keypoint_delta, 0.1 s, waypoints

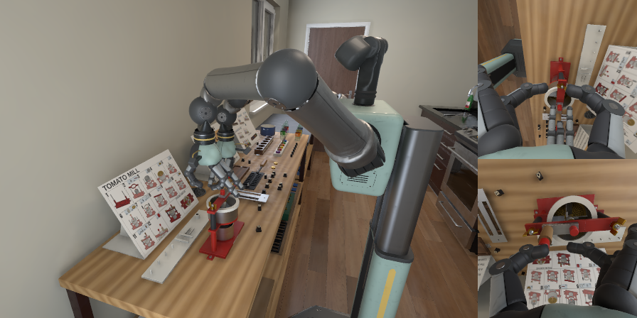R -45 419 902, 0 100 0, -32 0 -95, 25, tips 0 -21 126, 23 102 129, 0 21 130, -23 98 133. L -94 367 701, 0 100 0, -94 0 33, 25, tips 0 22 129, 23 -103 129, 0 -21 131, -23 -102 129. Base. Camera 676, 0 36 93, 100 -1 0

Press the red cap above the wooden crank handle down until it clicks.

R501523500502499505499499496t500498503i500500500m500501500r500504496 L500501500496500501505500498t500501501i500500500m500500500r500501501 B500500500
